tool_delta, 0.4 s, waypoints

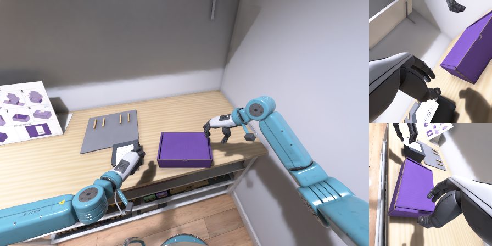R 132 461 359, 0 100 0, -88 0 47, 50, tips 15 14 124, 21 79 125, 4 80 125. L -185 509 277, 2 85 53, -33 51 -80, 26, tips 16 -27 124, 21 -68 125, 4 -68 125. Base. Head 0 46. Camera 1428, 0 72 70, 100 0 0

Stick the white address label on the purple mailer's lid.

R500500500500500500499t500500500i500501500m500501500 L486528498522485477504t500502500i500499500m500499500 B500500500
